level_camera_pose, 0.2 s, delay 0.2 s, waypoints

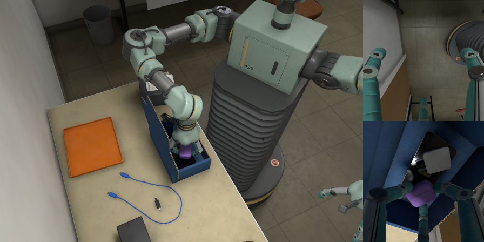R 24 924 547, 1 100 0, 91 -1 41, 45, tips 0 -31 146, 24 14 146, -27 16 146. L 493 850 297, 0 100 0, -81 0 59, 142, tips 0 82 147, 71 -41 147, -71 -41 147. Base. Camera 978, 1 81 58, 100 -1 0
R506731387501600500591499541045t500500500i500500500m500500500 L623712324500600500419500559142t500500500i500500500m500500500 B500500500

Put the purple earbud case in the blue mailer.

R506735387500600500591500541030t500508498i494496498m508494497
